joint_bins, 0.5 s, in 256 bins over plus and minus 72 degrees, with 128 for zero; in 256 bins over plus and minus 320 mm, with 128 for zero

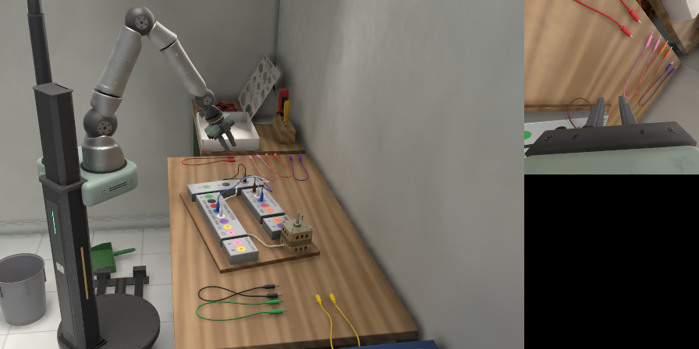R joints 20 19 -11 129 -2 5 -110, 454 -249 995, 37 -28 -89, 92 -6 40, 26. Torso joints 579. Base. Camera -995 -1537 1805, 71 55 -43, 63 -78 5

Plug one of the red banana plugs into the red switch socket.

71 147 88 135 143 96 104 60 129 128 128 128
